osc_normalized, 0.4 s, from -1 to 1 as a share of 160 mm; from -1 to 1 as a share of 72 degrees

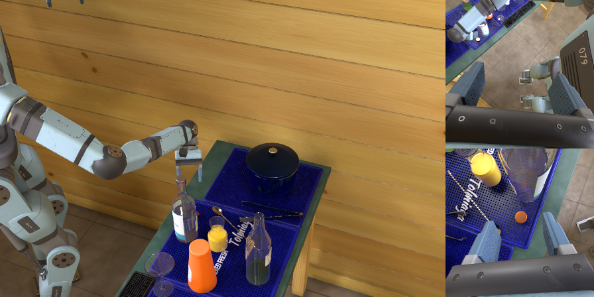R 607 -410 174, -22 -62 -75, -95 30 3, 62. L 360 20 720, -14 -76 -63, -99 17 2, 94. Camera 226 -1727 1475, 28 71 -65, 92 -38 -3

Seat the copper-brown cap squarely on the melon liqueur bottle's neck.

[0.015, 0.004, -0.330, -0.119, 0.017, -0.031, -0.26, 0.000, 0.000, 0.000, 0.000, 0.000, 0.000, -1.00]
